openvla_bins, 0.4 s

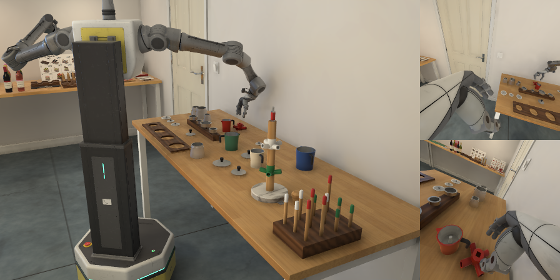R 195 -162 2394, -19 95 26, -31 -31 90, 55, tips 13 15 134, 26 86 136, 6 86 135, -11 44 72. L -821 -563 2387, 53 84 -9, -56 27 -78, 56, tips 13 -15 134, 25 -87 135, 7 -87 136, -11 -44 71. Base. Camera 731, -1 -95 -33

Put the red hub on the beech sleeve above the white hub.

126 155 134 127 127 126 108 129 132 128 128 124 128 128 124 128 128 128 128 128 128 128 128 128 128 139 128 128 128 128 128 128 128 128 128 128 128 128 128 128 128
